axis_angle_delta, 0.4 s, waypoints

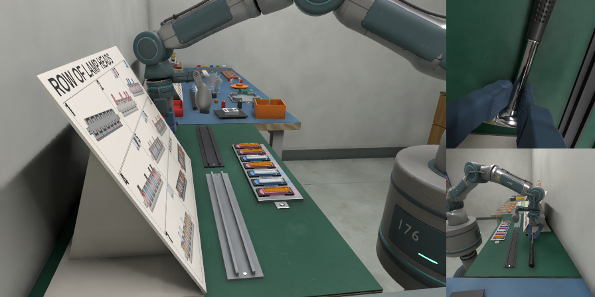R 581 -421 12, -11 4 -99, -93 36 12, 14. Base. Camera 783 357 310, -39 -85 -35, -91 40 2

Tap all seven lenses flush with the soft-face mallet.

position: -3.7 1.0 8.1; rotation: 0.22 0.34 -0.91 1.1; gripper: 0.0
base: 0.0 0.0 0.0
